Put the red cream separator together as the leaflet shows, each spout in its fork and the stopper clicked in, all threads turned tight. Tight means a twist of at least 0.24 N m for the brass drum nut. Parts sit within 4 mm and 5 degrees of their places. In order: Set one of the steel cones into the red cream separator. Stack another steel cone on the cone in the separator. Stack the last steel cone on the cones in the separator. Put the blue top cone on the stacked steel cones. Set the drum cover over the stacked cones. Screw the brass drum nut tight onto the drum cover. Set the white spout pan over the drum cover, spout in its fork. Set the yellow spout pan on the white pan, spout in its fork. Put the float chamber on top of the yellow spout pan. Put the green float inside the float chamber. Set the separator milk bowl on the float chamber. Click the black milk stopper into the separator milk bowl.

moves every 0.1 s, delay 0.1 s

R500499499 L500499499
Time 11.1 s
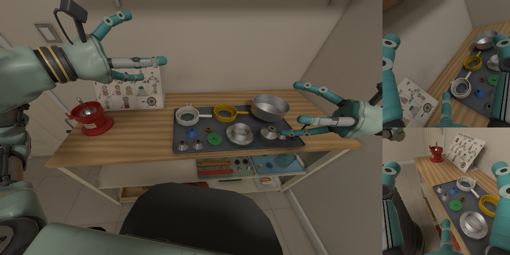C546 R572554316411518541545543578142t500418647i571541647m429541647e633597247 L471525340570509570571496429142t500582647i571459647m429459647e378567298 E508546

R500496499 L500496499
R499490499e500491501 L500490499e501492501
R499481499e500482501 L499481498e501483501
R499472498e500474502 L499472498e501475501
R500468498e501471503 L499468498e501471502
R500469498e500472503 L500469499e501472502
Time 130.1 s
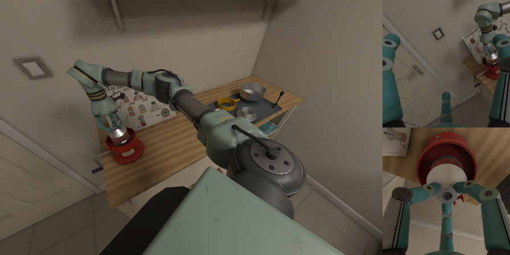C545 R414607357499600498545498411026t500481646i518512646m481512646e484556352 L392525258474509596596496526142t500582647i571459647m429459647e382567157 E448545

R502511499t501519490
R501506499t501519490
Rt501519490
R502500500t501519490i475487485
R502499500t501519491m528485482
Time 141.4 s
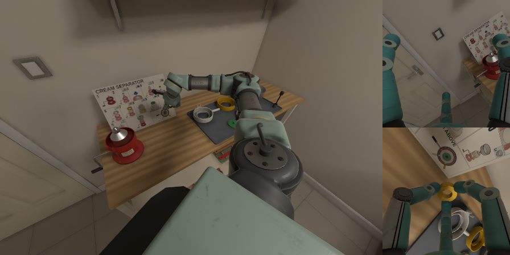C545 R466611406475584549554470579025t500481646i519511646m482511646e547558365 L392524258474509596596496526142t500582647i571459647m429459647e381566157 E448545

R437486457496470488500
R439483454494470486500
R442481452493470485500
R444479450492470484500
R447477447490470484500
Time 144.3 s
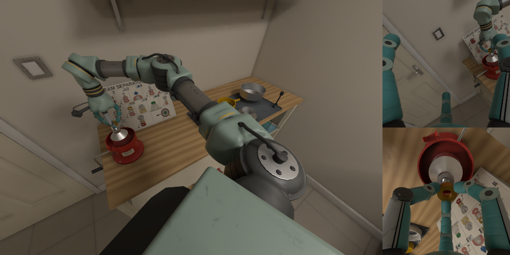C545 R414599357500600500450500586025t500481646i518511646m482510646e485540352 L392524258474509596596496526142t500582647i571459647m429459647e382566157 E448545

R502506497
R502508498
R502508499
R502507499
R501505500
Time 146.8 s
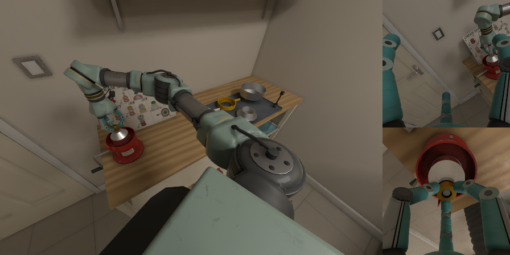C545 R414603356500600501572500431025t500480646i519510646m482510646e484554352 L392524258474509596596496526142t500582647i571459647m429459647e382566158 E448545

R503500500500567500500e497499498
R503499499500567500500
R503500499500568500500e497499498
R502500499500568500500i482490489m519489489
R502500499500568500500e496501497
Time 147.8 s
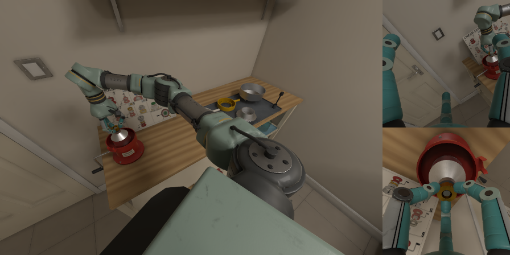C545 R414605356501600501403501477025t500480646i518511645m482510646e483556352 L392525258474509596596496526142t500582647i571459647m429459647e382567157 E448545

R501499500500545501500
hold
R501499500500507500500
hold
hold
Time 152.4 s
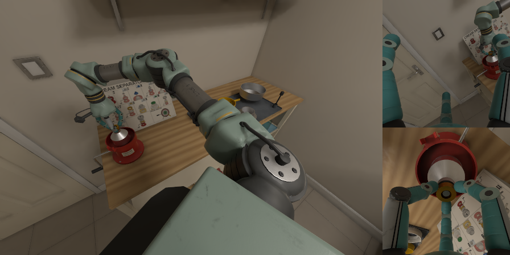C545 R414604356501600501451500587028t500478647i519512647m480512646e483537351 L392524258474509596596496526142t500582647i571459647m429459647e382566157 E448545

R502499500500507500500t500504498i495496497m504497498
R502499500500525501500t500510495i486492493m511493494
R501499500500545501500t500513494i483491491m513491492
R501498500500559501500t500512495i484492492m512492493
R502498500501565500500m512492494
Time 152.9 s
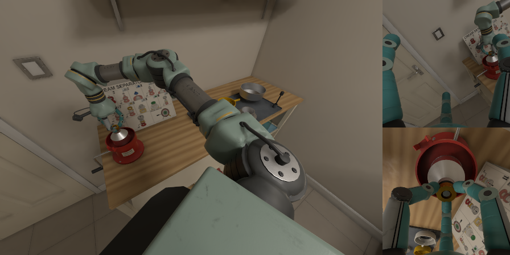C545 R414604356501600500484500599025t500479646i518510646m482511646e484537351 L392524258474509596596496526142t500582647i571459647m429459647e382566157 E448545

R502498500501566501500
R502498500501567501500t500513494i483491491m514491492e498511501
R502498500500567501500t500515493i481490490m516490491
R502498500500567501500t500516493i479489489m518489490
R502498500500567501500
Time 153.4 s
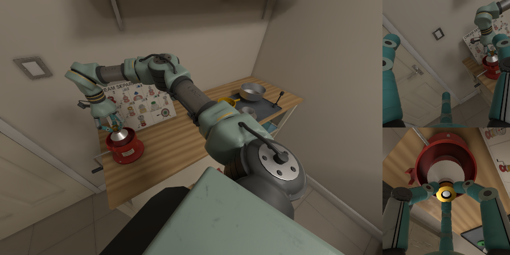C545 R414605356501600500581499559025t500480646i518510646m482511646e484541352 L392524258474509596596496526142t500582647i571459647m429459647e382566157 E448545

R502498500501567500500
R502498500501567500500
R502498500501567500500
R502498500501567501500
R502498500500567501500
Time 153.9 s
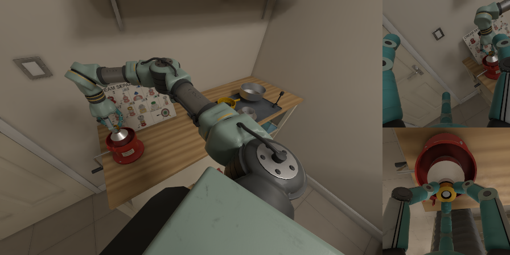C545 R414605356501600501596499472025t500480646i517511646m482511646e484544352 L392524258474509596596496526142t500582647i571459647m429459647e382566157 E448545

R502498500500567501500
R502498499500567501500
R502498499501567500500
R502498499501567500500
R502498499500567500500
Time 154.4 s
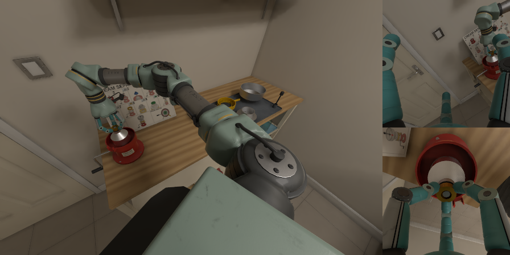C545 R414605356501600501527500404025t500480646i517511646m482511646e484547352 L392524258474509596596496526142t500582647i571459647m429459647e382566157 E448545

R502498500500567501500
R502498500500567501500e496513498 Le500501502
R501498500501566501500
R501498500501566500500
R501498500501567500500
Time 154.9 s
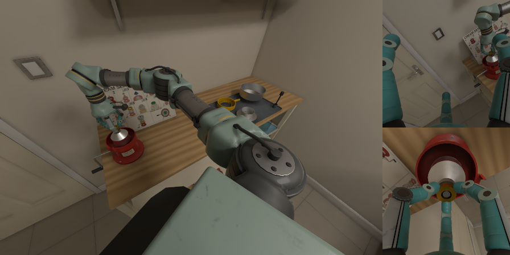C545 R414605356501600501426501433025t500480646i518511647m482511646e484552352 L392525258474509596596496526142t500582647i571459647m429459647e382566157 E448545

R501498500500567501500
R501498500501563501500
R502498500500544501500
R502498500500523500500
Rt500514494i482490490m515491492
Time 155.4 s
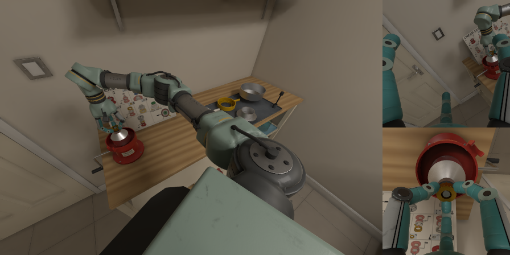C545 R414605356501600500400501503025t500480646i518510647m482511646e483555352 L392525258474509596596496526142t500582647i571459647m429459647e382567157 E448545

Rt500512495i484491492m513492494
Rt500511495i485492492m512492494
Rt500509497i488494495m509494496
Rt500503499i496498499m503498499
R501498500500498500500t500499500i501500500m499500500
R502498500500497500500t500498500i501501500m498501500
R502499500500493500500t500497499i502501499m498501499
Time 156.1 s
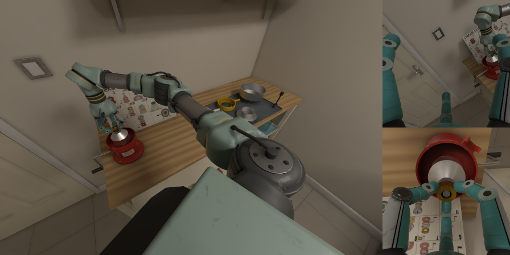C545 R414605356501600500400501505029t500478647i520511647m481511646e483555352 L392525258474509596596496526142t500582647i571459647m429459647e382567157 E448545

R502499500500476500500t500496499i503502499m497502499
R501499500500455500500t500495500i505503499m496502500
R501498500500440500500i503502500
R502498499500435500500m498501501
R502499499499434500500
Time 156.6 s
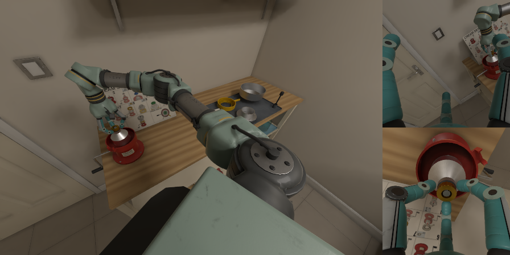C545 R414605356501600501412501453039t500472647i524514646m477514646e484552352 L392525258474509596596496526142t500582647i571459647m429459647e382567157 E448545

R502499500499433500500e499494499
R502499500500433499500
R502498500500433500500
R501498500500433500500
R502499500499433499500
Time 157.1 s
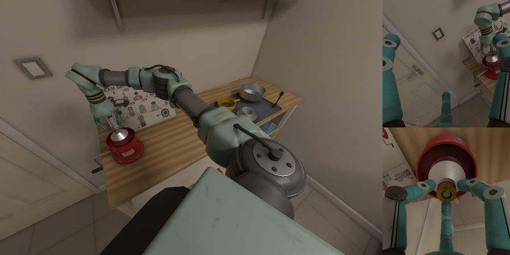C545 R414605356501600501493501400040t500472647i524514647m476514647e484548352 L392525258474509596596496526142t500582647i571459647m429459647e382567157 E448545

R502499500500433499500
R502499499500433500500
R501499499499433500500
R502498500499433500500
R502498500500433499500
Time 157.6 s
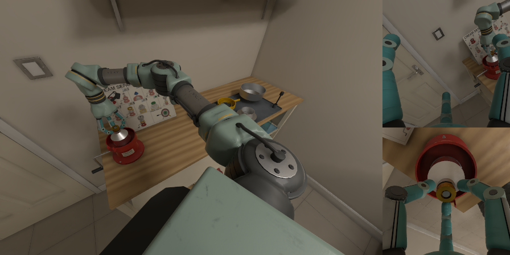C545 R414605356501600501581500442040t500472647i524514647m476514647e484544352 L392525258474509596596496526142t500582647i571459647m429459647e382567157 E448545

R502498500500433500500
R501499499500433500500
R501499499499433499500
R501499500499433499500e496498496
R502498500499433500500
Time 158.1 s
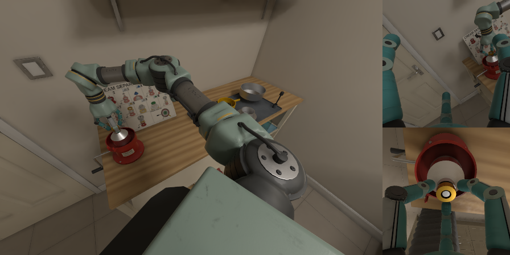C545 R414605356501600501592499538040t500472647i524514647m476514647e484540351 L392525258474509596596496526142t500582647i571459647m429459647e382567157 E448545

R502499500499433500500
R502499500500433500500
R502499500500433500500
R502499500500433500500
R502498499499433499500
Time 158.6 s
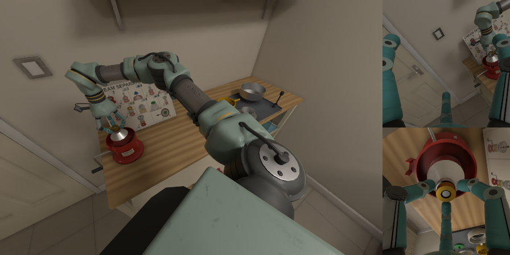C545 R414604356501600501516499599040t500472647i524514647m476514647e484538351 L392524258474509596596496526142t500582647i571459647m429459647e382566157 E448545

R501499499500437499500
R501499500500456500500
R502499500500477500500
R502498500
hold
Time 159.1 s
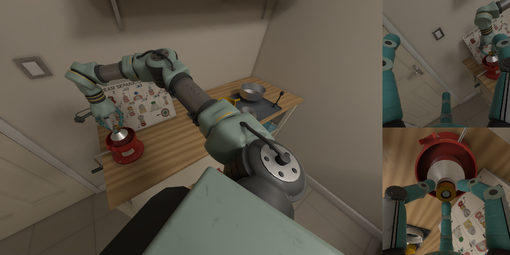C545 R414604356501600501449500586040t500472647i524514647m476514647e484536351 L392524258474509596596496526142t500582647i571459647m429459647e382566158 E448545

hold
R502499500500502500500t500504500i497498500m503498500
Rt500505500i496497500m504497500
R502499500500503500500t500505500i496497500m504497500
R502499500500503500500t500505500i496498500m504498500
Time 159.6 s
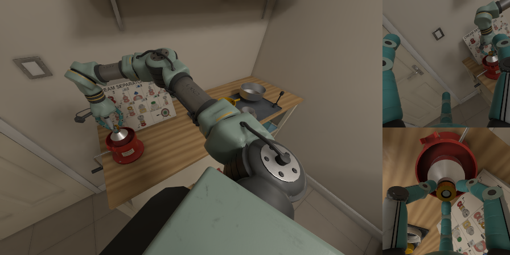C545 R414604356501600501450500587032t500476647i521512647m479512647e483536350 L392524258474509596596496526142t500582647i571459647m429459647e382566158 E448545

R502499500500503500500t500505500i496498500m504498500
R501499500500506500500t500500499i499500500m504498500
R501499500500524501500t500504498i496498498m504498498
R501499500500545501500t500510495i488493494m511493494
R502499500500560501500t500514495i485491492m514491492
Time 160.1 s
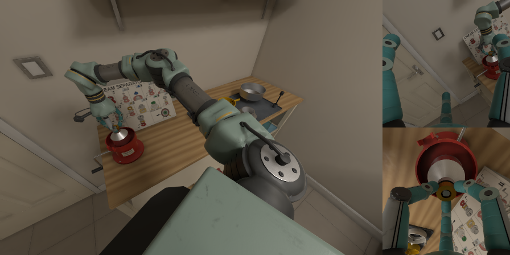C545 R414604356501600501467500594027t500478647i519511647m482511647e483537351 L392524258474509596596496526142t500582647i571459647m429459647e381566158 E448545

R502498500501565501500
R501498500501567501500t500514494i484491492m515490492e497508500
R501498500501567501500t500516493i482491491m517489491
R501498500500567501500t500517492i480489489m519488489
R502498500500567501500
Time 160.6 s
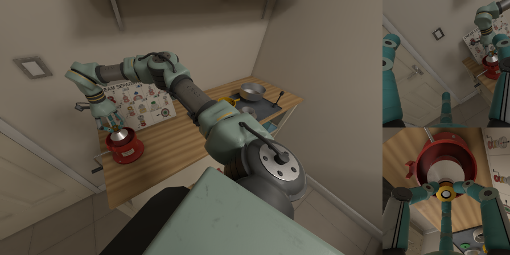C545 R414604356501600501568499574025t500480646i518511646m482511646e484539351 L392524258474509596596496526142t500582647i571459647m429459647e382566158 E448545

R502498500501567500500
R502498500501567500500
R502498500501567500500e497509499
R502498500501567501500
R502498500501567501500
